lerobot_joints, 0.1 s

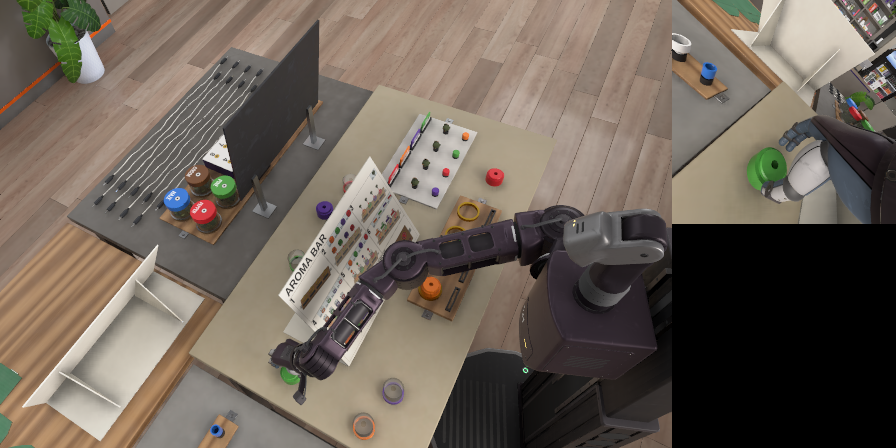R joints 81 -8 -101 49 52 -73 89, 622 85 43, -1 0 -100, 93 -35 0, 50, tips 13 9 105, 20 72 105, 6 72 105, -9 34 55, -18 33 50. Torso joints 663. Base. Camera 370 405 1201, 14 -53 -83, -99 -14 -8
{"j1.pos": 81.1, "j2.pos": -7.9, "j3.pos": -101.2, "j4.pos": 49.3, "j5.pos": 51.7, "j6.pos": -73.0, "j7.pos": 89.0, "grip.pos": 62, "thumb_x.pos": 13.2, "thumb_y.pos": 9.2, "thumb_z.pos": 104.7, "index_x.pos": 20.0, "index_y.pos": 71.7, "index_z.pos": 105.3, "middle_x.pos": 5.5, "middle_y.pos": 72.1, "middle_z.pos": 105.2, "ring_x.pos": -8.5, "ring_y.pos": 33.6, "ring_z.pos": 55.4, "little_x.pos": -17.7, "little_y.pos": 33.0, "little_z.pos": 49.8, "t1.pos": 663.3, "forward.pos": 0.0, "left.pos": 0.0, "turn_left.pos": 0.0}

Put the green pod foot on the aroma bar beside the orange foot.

{"j1.pos": 78.2, "j2.pos": -9.2, "j3.pos": -100.0, "j4.pos": 45.5, "j5.pos": 49.0, "j6.pos": -71.4, "j7.pos": 87.9, "grip.pos": 62, "thumb_x.pos": 12.2, "thumb_y.pos": 6.2, "thumb_z.pos": 104.7, "index_x.pos": 20.0, "index_y.pos": 72.7, "index_z.pos": 105.3, "middle_x.pos": 4.5, "middle_y.pos": 72.1, "middle_z.pos": 105.1, "ring_x.pos": -8.5, "ring_y.pos": 33.6, "ring_z.pos": 56.4, "little_x.pos": -17.7, "little_y.pos": 33.0, "little_z.pos": 50.8, "t1.pos": 663.8, "forward.pos": -0.1, "left.pos": -0.1, "turn_left.pos": 0.0}
